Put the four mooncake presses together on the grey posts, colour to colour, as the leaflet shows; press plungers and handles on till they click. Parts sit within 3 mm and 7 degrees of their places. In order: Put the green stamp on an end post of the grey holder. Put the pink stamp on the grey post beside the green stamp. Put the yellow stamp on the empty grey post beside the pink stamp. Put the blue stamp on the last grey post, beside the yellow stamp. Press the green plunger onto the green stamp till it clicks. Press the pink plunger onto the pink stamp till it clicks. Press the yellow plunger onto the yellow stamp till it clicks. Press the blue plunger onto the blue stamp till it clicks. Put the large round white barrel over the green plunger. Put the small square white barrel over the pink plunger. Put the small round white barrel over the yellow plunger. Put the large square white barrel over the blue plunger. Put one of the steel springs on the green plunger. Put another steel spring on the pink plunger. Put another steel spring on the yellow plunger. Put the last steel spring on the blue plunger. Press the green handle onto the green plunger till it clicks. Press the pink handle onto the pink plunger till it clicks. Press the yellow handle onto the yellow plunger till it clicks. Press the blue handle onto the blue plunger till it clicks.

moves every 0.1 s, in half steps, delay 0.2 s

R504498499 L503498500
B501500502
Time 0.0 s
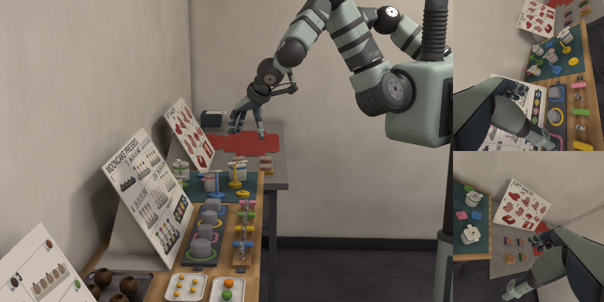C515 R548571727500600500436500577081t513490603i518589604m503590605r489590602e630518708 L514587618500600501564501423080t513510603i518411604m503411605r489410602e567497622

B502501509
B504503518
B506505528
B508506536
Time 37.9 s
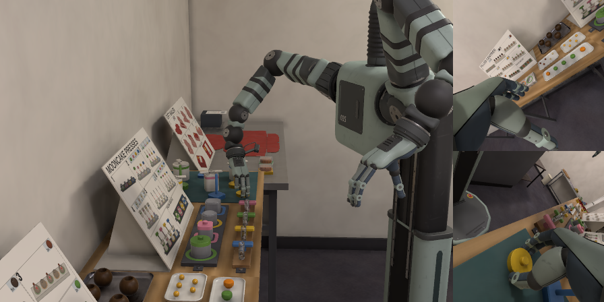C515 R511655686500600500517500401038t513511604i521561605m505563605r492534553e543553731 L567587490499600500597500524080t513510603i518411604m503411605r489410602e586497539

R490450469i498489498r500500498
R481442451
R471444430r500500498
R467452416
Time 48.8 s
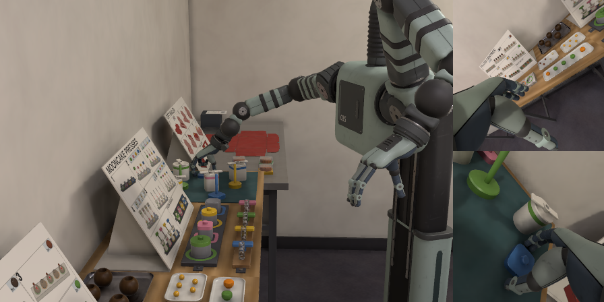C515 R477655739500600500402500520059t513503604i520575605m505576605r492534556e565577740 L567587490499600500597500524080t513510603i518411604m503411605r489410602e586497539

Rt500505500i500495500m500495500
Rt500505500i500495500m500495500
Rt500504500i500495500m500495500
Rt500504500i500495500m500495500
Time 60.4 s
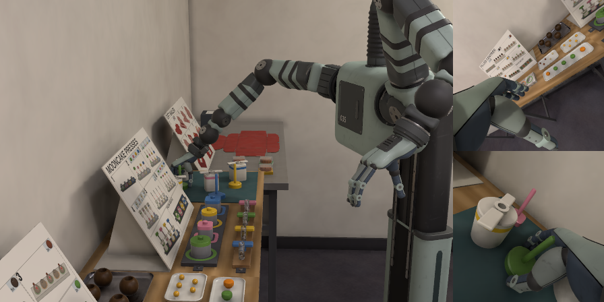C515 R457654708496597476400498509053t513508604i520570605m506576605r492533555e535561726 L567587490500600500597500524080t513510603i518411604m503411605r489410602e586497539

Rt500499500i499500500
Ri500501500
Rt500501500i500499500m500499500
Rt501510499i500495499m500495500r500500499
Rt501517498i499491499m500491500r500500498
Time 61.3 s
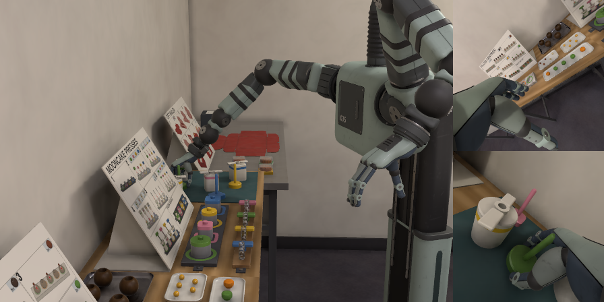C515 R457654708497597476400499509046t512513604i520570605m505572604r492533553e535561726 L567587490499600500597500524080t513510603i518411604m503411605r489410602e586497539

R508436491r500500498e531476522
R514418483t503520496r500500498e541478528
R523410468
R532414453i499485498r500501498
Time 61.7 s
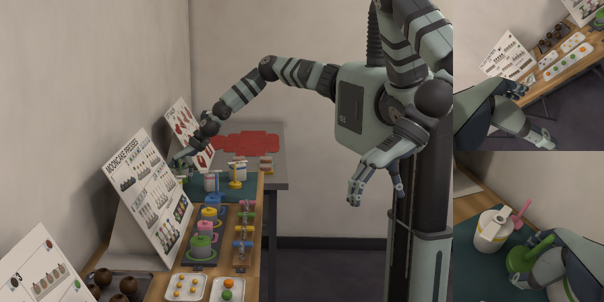C515 R459644706497597476400499509045t512512604i520569605m505570604r492534550e541557731 L567587490500600500597500524080t513510603i518411604m503411605r489410602e586497539

R545434438
R553454423
R558474413
R560484409r500501499
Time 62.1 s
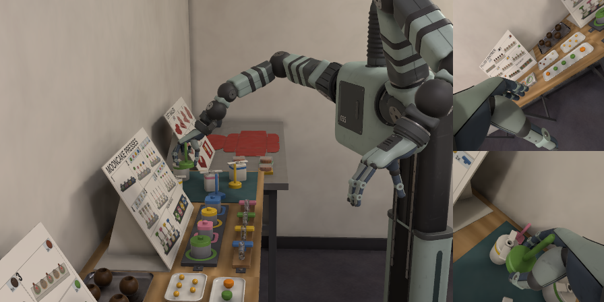C515 R467630694497597476400500509045t512512604i520569605m505570604r492534548e549555735 L567587490499600500597500524080t513510603i518411604m503411605r489410602e586497539

R558490406
R554490402
R547494400e439456454
R539496396e424454436
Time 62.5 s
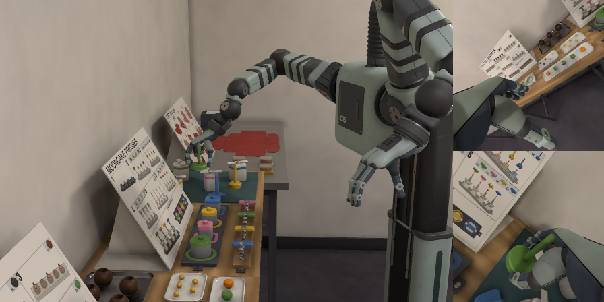C515 R480627672497597476400499509045t512512604i520569605m505570604r492535547e545551732 L567587490500600500597500524080t513510603i518411604m503411605r489410602e586497539

R525498392
R515498389
R508498390
R503500389
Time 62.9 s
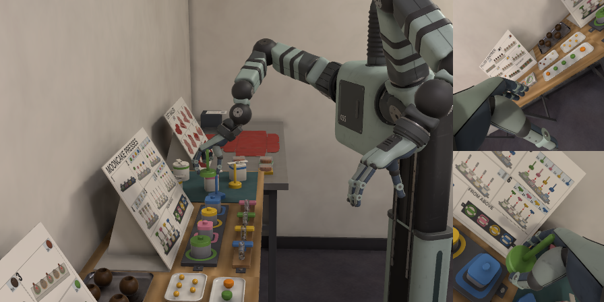C515 R484627653497597476400499509045t512512604i520569605m505570604r492535547e529540715 L567587490500600500597500524080t513510603i518411604m503411605r489410602e586497539

R498502390
R497504389
R497506392e467506380
R495506393
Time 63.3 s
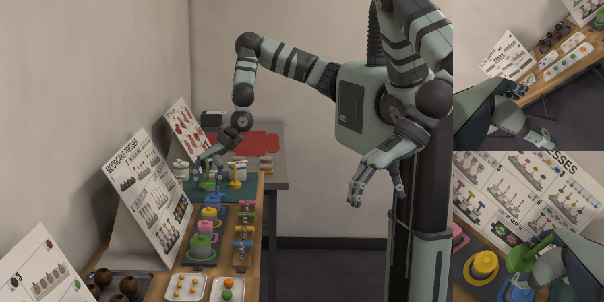C515 R484628626497597476400500509045t512512604i520569605m505570604r492535547e516536688 L567587490499600500597500524080t513510603i518411604m503411605r489410602e586497539

R495508393
R495508393
R495510393
R494510394
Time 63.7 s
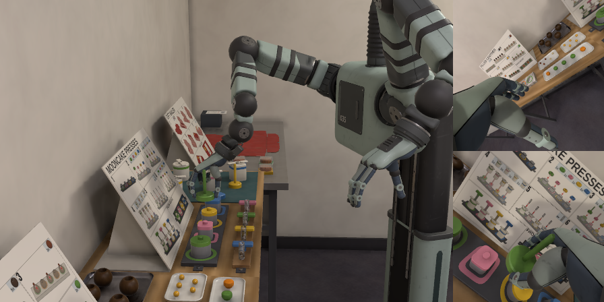C515 R482630603498597476400500509045t512512604i520569605m505570604r492535547e513538664 L567587490499600500597500524080t513510603i518411604m503411605r489410602e586497539

R495512399
R495514406
R495518421t502520496m501495500r500501499
R498522437498500501500e513544446
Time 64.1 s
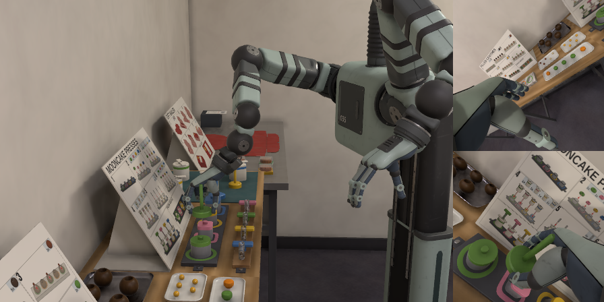C515 R481632584498597476400500509045t512512604i520569605m505570604r492535547e516544644 L567588490499600500597500524080t513510603i518411604m503411605r489410602e586497539

R498522460e509536464
R499518477
R501510492
hold
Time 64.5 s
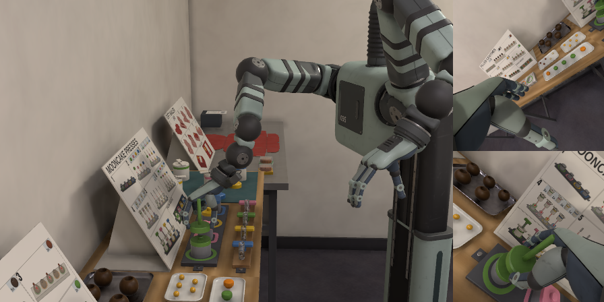C515 R480637574497597476400500509045t512512604i521569605m506570605r492536547e518551636 L567587490499600500597500524080t513510603i518411604m503411605r489410602e586497539

R501498502
hold
Rt503524495i498483498m500492499
R503504503t504532491i497478496m500488498
R503510503t504534490m500488497
R503512503t504535489i497476495m499486497
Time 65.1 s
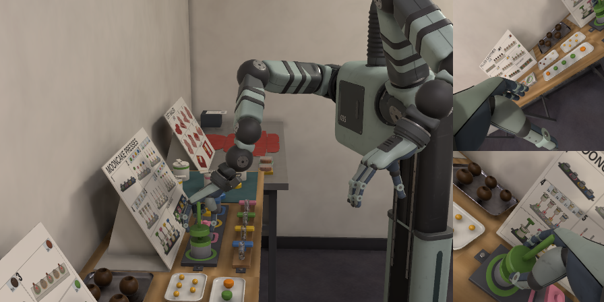C515 R480638573497597476400499509045t512512604i521569605m506570605r492536547e518551635 L567588490499600500597500524080t513510603i518411604m503411605r489410602e586497539

R501512502i498476495
R501512502
R503514503
R503514503
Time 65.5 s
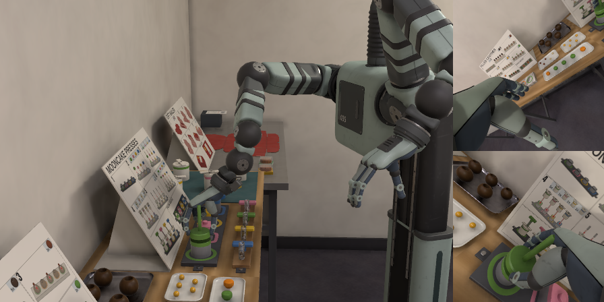C515 R481641573497597476400500509044t512512604i520569605m505569605r492536547e519554634 L567588490499600500597500524080t513510603i518411604m503411605r489410602e586497539

R503514503t504532491i498478496m500489498
R503518503t504534490i498477495m500488497
R503524503t505535489i497476495m500487497
R503526503
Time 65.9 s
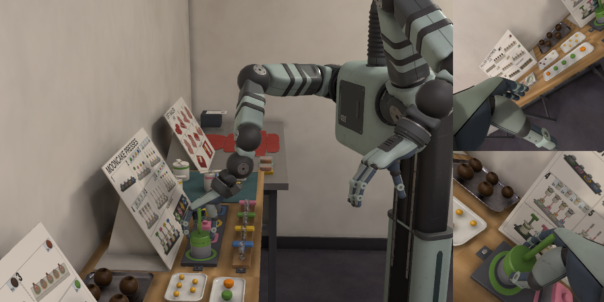C515 R481642573496597475400499509044t512512604i521569605m505569605r492536547e519555634 L567587490499600500597501524080t513510603i518411604m503411605r489410602e586497539

R503528503t504536489i498479496m499486497
hold
hold
R503508503
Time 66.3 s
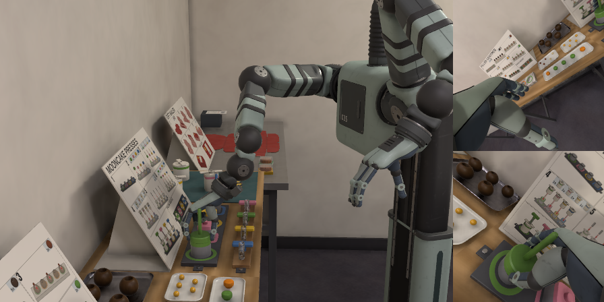C515 R481644573496597475400498509044t512511604i521568605m505568604r492536547e519556634 L567587490499600500597501524080t513510603i518411604m503411605r489410602e586497539

R503498503
R501490502
R503484503
R503484503
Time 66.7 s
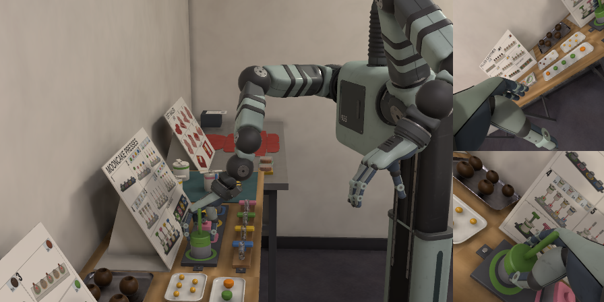C515 R480643573497597476400499509044t512512605i521568605m505568604r492536547e519555634 L567588490500600500597500524080t513510603i518411604m503411605r489410602e586497539

Rt503533491i498481497m500488498
Rt503526494i498484498m500491499
hold
Rt503524495i498484498m500491499
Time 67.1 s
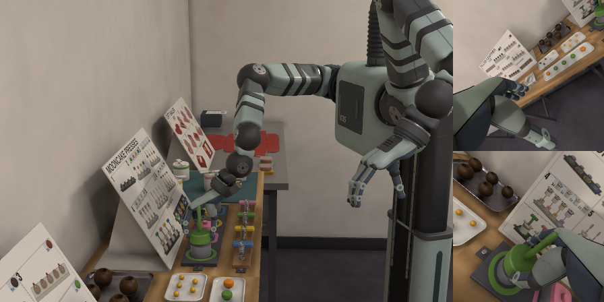C515 R481642573497597476400499509044t512512604i521568606m505569605r492536547e519554634 L567587490499600500597501524080t513510603i518411604m503411605r489410602e586497539

R503504503t503521496i498486498m500492499
R503510503t502516498i499489499m500494499
R503508503t500506500i500496500m500498500
R503502503t499500500i500501500m500501500
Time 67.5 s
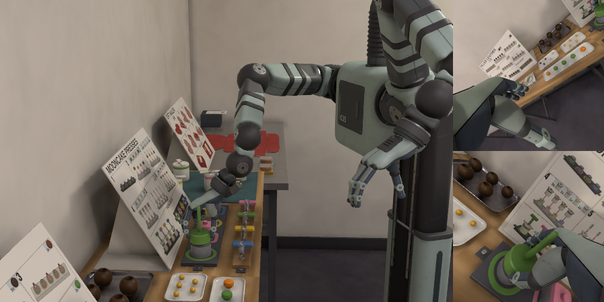C515 R481642574497597476400499509045t512511604i521569606m505569605r492536547e519554634 L567588490499600500597500524080t513510603i518411604m503411605r489410602e586497539

hold
Rt500501500i500501500m500501500
Rt501500500i500501500m500501500
Rt500498500i500503500m500503500
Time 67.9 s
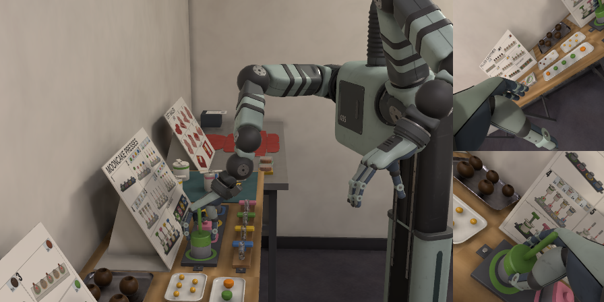C515 R481643574497597476400499509049t512509605i521570606m505570605r492536547e519555634 L567587490499600500597500524080t513510603i518411604m503411605r489410602e586497539

Rt501493499i500507500m500507500r500499502
Rt501490499i499509499m500509500r500498505
Rt501493500r500498506
Ri499502500m500503500r500499505
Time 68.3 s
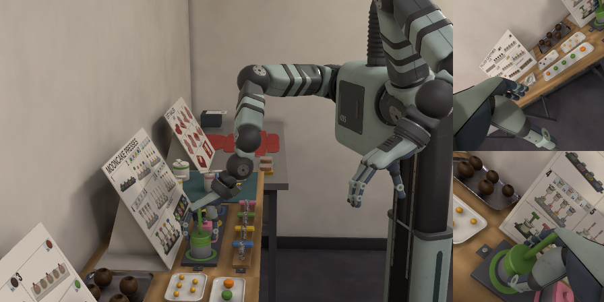C515 R481643574497597476400499509061t512503604i521577606m505577605r492535549e519555634 L567588490499600500597500524080t513510603i518411604m503411605r489410602e586497539

Ri500499500m500499500r500499504
R503496503t500501500i500498500
R502482506
R502466509t500502500i500498500m500498500r500500501
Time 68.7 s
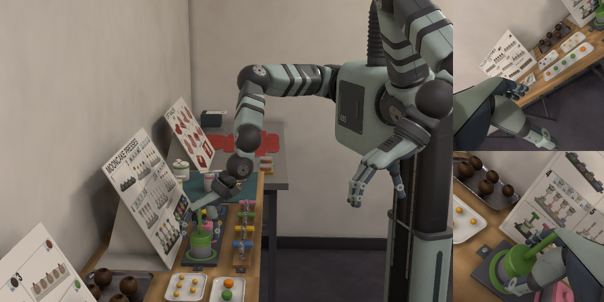C515 R481643574497597476400499509066t513500604i520578605m505579605r492533555e519555634 L567588490499600500597500524080t513510603i518411604m503411605r489410602e586497539

R502452522t500505500i500495500m500495500
R503448539i500495500
R505454566t500503500i500498500m500499500
R507466587t500509500i500496500m500496500r500500499
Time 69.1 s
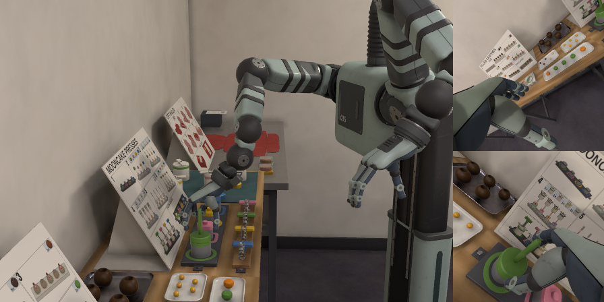C515 R481635578497597475400499509057t513504604i520574605m505575605r492533555e517547639 L567588490499600500597500524080t513510603i518411604m503411605r489410602e586497539

R508476602t500502500i500499500m501499500r500501500e481470588
R508482607t500499500m501499500e485476595
R509484609r500500501e492478597
R509486609
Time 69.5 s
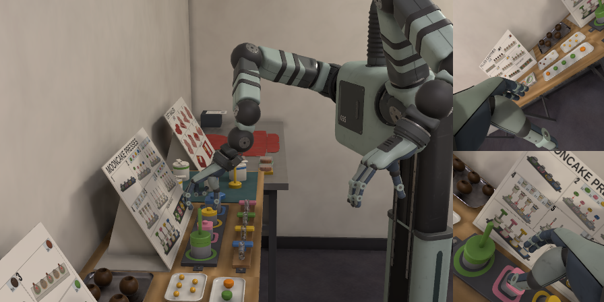C515 R482629597497597475400499509052t513508604i520572605m505573605r492534555e514540657 L567588490499600500597500524080t513510603i518411604m503411605r489410602e586497539

R509486609
R509486609
R507488610
R507490610
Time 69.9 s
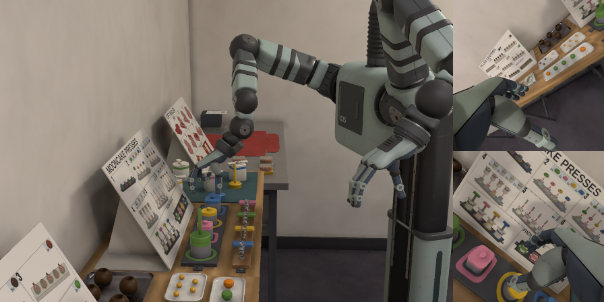C515 R483626619497597475400499509054t513506604i520572605m506573605r492534556e515535678 L567587490499600500597500524080t513510603i518411604m503411605r489410602e586497539

R506492611e540510628
R506492611e551520629
R500494611e564528626
R491494608e574536615
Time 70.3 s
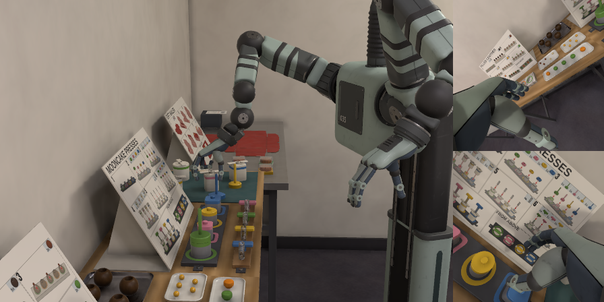C515 R484625642497597475400499509054t513506604i520572605m506573605r492534556e523536704 L567587490499600500597500524080t513510603i518411604m503411605r489410602e586497539

R477496604e574544600
R460498600e566544578
R444500590e544534547
R430500578e519520520
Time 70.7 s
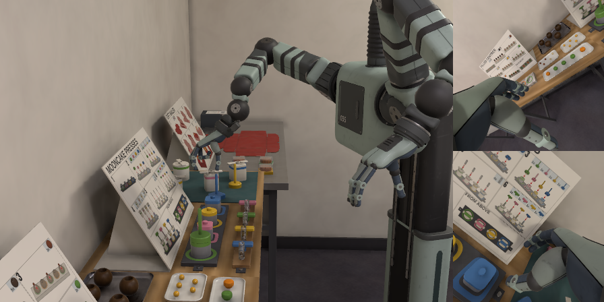C515 R480624664497597475400499509054t513506604i520572605m506573605r492534556e538545725 L567587490499600500597501524080t513510603i518411604m503411605r489410602e586497539

R418500567e496506498
R413502561e479500484
R409502556e468496474
R409504553e458498465
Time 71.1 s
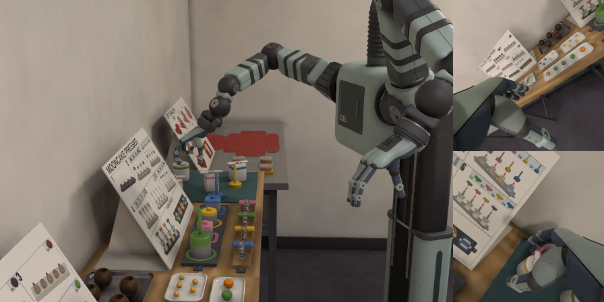C515 R463625679498597476400500509054t513506604i520572605m506573605r492534556e539547727 L567587490500600500597500524080t513510603i518411604m503411605r489410602e586497539

R412508551501502502500e454504460
R419512546
R432516537
R447520530
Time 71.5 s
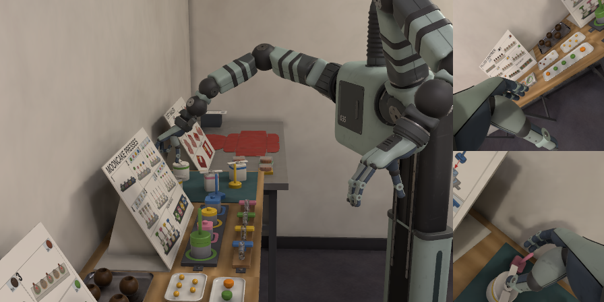C515 R442627690498597476400500509054t513506604i520572605m506573605r492534556e530548719 L567587490499600500597500524080t513510603i518411604m503411605r489410602e586497539

R462516523
R474510516
R489504509
hold
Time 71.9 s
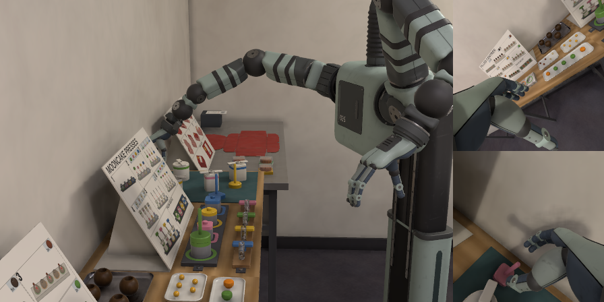C515 R435630695497597476400500510054t513506604i520572605m506573605r492534556e524552713 L567587490500600500597500524080t513510603i518411604m503411605r489410602e586497539

hold
hold
hold
hold
R503498497
